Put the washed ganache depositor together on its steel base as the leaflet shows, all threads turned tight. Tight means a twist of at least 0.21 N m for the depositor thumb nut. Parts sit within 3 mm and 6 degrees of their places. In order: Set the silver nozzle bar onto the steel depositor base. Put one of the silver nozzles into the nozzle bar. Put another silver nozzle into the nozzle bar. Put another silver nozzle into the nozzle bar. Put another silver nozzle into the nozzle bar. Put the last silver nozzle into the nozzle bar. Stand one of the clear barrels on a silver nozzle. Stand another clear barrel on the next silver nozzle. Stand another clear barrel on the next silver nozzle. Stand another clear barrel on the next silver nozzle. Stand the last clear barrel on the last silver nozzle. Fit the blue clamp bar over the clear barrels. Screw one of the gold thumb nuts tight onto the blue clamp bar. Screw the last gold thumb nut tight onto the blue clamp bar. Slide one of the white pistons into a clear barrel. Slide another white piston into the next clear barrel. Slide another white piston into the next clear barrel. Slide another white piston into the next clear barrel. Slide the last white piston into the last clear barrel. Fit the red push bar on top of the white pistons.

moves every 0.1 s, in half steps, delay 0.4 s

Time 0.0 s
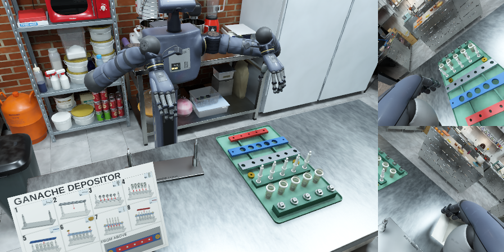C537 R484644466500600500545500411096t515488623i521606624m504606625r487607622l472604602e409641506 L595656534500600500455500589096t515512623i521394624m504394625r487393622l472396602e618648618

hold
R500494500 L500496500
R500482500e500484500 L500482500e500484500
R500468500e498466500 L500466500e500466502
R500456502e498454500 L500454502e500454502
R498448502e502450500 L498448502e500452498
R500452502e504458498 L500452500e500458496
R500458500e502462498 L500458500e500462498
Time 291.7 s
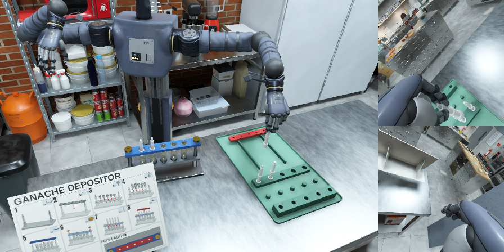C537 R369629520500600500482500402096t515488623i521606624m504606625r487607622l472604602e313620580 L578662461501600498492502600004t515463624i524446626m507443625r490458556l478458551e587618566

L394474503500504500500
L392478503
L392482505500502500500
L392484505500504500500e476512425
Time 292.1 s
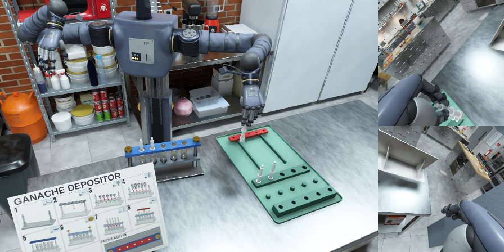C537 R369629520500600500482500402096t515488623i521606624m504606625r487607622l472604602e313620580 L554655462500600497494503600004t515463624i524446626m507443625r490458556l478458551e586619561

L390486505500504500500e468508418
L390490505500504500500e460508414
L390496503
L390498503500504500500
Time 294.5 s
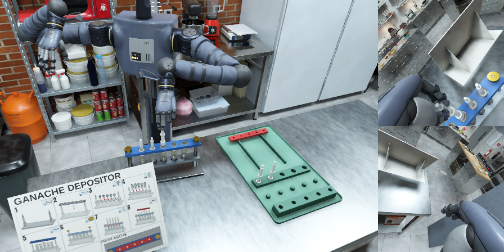C537 R369629520500600500482500402096t515488623i521606624m504606625r487607622l472604602e312620580 L479665465500600497501503600004t515463624i524446626m507443625r490458556l478458551e556634510

hold
hold
hold
L502512502
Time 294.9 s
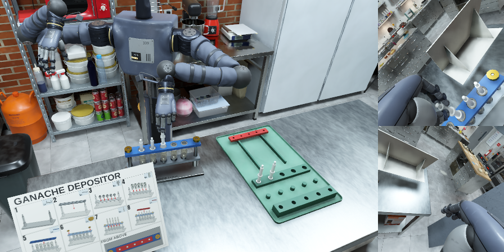C537 R369629520500600500482500402096t515488623i521606624m504606625r487607622l472604602e312620580 L478668465501600497501503600004t515463624i524446626m507443625r490458556l478458551e556635510

L502524502
L500534500
L500540500
L500540500
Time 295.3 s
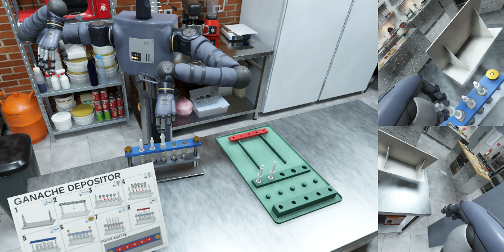C537 R369629520500600500482500402096t515488623i521606624m504606625r487607622l472604602e312620580 L478669465501600497501503600004t515463624i524446626m507443625r490458556l478458551e556635510

L500534500
L500526500
L500516500
L500508502
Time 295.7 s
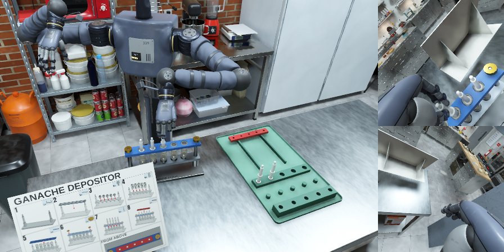C537 R369629520500600500482500402096t515488623i521606624m504606625r487607622l472604602e312620580 L479677465501600498501502600004t515463624i524446626m507443625r490458556l478458551e557638511

hold
hold
L500498500t502490496i499504498m499506497r500499500
Lt501497499i500502499m500502499
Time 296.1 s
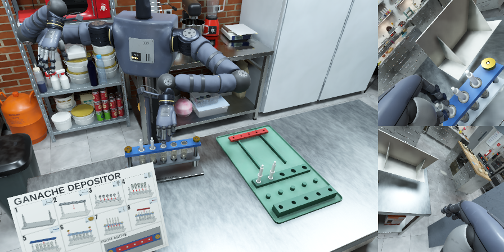C537 R369629520500600500482500402096t515488623i521606624m504606625r487607622l472604602e312620580 L479682465501600498501502600004t515463624i524446626m507443625r490458556l478458551e557641512

L500496500t500501500i500499500m500499500r500501500
L500496500t499502500i500498500m500497500r500501500
L500496500t500503500i500497500m500496500
L500490500t500504500i500496500m500496500
L500466500t500508500i499489500m500493500r500500503l500502504e500480494
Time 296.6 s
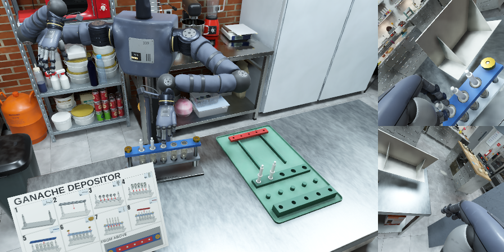C537 R369629520500600500482500402096t515488623i521606624m504606625r487607622l472604602e312620580 L479682465501600497501503600004t516463624i524445625m506443625r490457556l478458551e557641512

L506444500i499491500m500495500r500501503l500501503e502468494
L534440498500494500500r500501507l501502505
L564450495500490500500l500500503
L590470492502486500500l500500503
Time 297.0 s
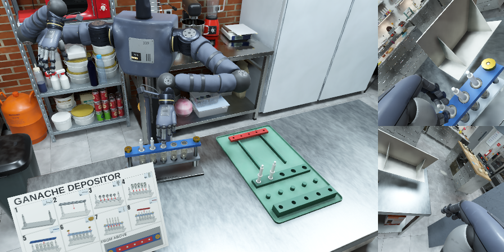C537 R369629520500600500482500402096t515488623i521606624m504606625r487607622l472604602e312620580 L479680465501600497501503600011t516467624i525442625m506438625r490458556l478458551e557640512

L605490491502484502500r500500502l500500502
L609500489500484502500r500500502
L609502489500484500500r500500502
L607504489500482500500l501500501
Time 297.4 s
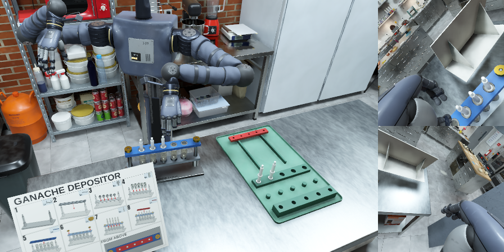C537 R368629520500600500482500402096t515488623i521606624m504606625r487607622l472604602e313620580 L485669464501600497497503600025t515473624i524433625m506433625r490460563l478460556e562634514

L607508491502482500500
L607510489502482500500
L607512489500484500500l500501501
L607518491500484498500
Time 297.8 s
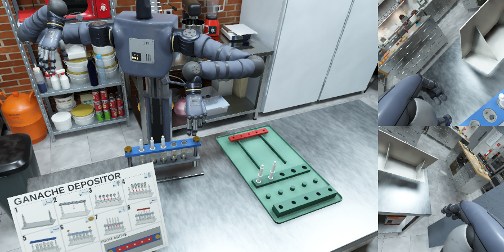C537 R369629520500600500482500402096t515488623i521606624m504606625r487607622l472604602e312620580 L509667462500600498485502599025t515473624i524433625m506433625r490460565l478460558e574630529

L605520491500482498500
L605522489500482500500
L605524489500484500500
L603528491500484500500
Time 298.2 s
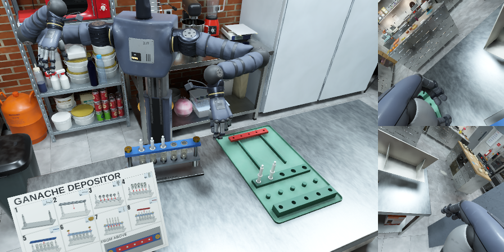C537 R369629520500600500482500402096t515488623i521606624m504606625r487607622l472604602e312620580 L533670460500600499472501596025t515473624i524433625m506433625r490460566l479460559e582626543

L603528491500482500500
L605526491500482500500
L603528491500484500500
L601528491500484500500
